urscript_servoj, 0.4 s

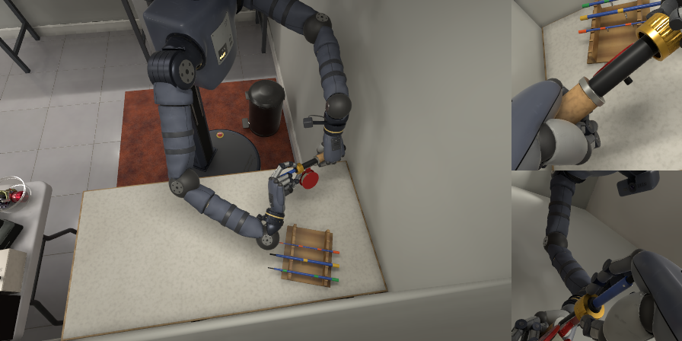R joints 19 42 -12 66 -21 102 27, 484 -288 242, 49 87 8, -72 35 60, 23, tips 16 32 124, 24 70 125, 6 70 125, -11 43 56, -22 42 51. L joints 83 -8 -91 58 85 -62 21, 537 -185 179, -29 7 -95, -64 73 25, 0, tips 14 -61 112, 21 -41 67, 4 -39 65, -11 -35 63, -20 -30 57. Torso joints 750. Base. Camera 495 -700 1032, -15 42 -90, 93 36 2
servoj([0.3307, 0.7401, -0.2133, 1.1536, -0.3694, 1.7800, 0.4696]) # right
rq_move(193) # right
set_thumb([0.016, 0.032, 0.124]) # right
set_index([0.024, 0.070, 0.125]) # right
set_middle([0.006, 0.070, 0.125]) # right
set_ring([-0.011, 0.043, 0.056]) # right
set_little([-0.022, 0.042, 0.051]) # right
servoj([1.4401, -0.1314, -1.5816, 1.0115, 1.4774, -1.0833, 0.3653]) # left
rq_move(255) # left
set_thumb([0.014, -0.061, 0.112]) # left
set_index([0.021, -0.041, 0.067]) # left
set_middle([0.004, -0.039, 0.065]) # left
set_ring([-0.011, -0.035, 0.063]) # left
set_little([-0.020, -0.030, 0.057]) # left
set_torso([0.750])
set_base([0.000, 0.000, 0.0000])

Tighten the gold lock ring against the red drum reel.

servoj([0.1686, 0.6896, -0.1844, 1.2435, -0.1082, 1.5762, 0.7227]) # right
rq_move(233) # right
set_thumb([0.017, 0.052, 0.117]) # right
set_index([0.023, 0.060, 0.123]) # right
set_middle([0.006, 0.062, 0.122]) # right
set_little([-0.021, 0.041, 0.052]) # right
servoj([1.4445, -0.1391, -1.5883, 1.0093, 1.4701, -1.0881, 0.3814]) # left
set_thumb([0.016, -0.074, 0.102]) # left
set_index([0.021, -0.044, 0.064]) # left
set_middle([0.004, -0.041, 0.059]) # left
set_ring([-0.011, -0.038, 0.059]) # left
set_little([-0.018, -0.030, 0.054]) # left
set_base([0.000, 0.000, 0.0001])
